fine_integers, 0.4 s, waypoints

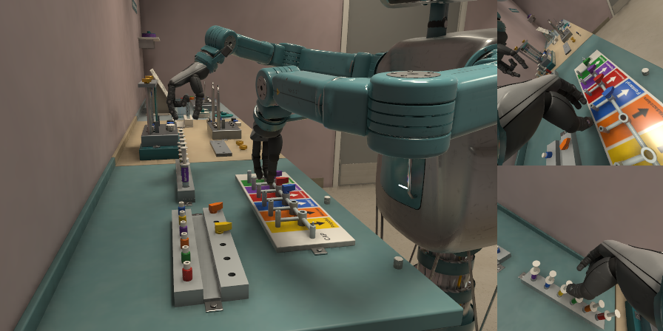R 632 -195 194, -2 24 -97, 100 10 0, 21, tips 15 22 124, 15 72 125, 6 44 74. L 454 31 93, 0 -1 -100, -20 98 0, 28, tips 15 -25 125, 24 -68 126, 7 -68 125. Base. Camera 573 833 335, -10 -96 -26, -99 10 0
63211,-19506,19439,-19847,-21857,-2432,2104,1536,2191,12447,1528,7223,12537,597,4366,7449,45355,3069,9344,3127,-31206,77,2829,1503,-2494,12451,2375,-6844,12587,670,-6801,12518,0,0,0

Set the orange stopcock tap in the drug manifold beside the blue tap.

63221,-19490,19392,-19843,-21852,-2426,2143,1550,2154,12453,1503,7247,12538,587,4367,7460,54775,5318,7356,7395,-30553,63,2826,1517,-2497,12453,2374,-6795,12573,667,-6809,12515,1,-21,-1
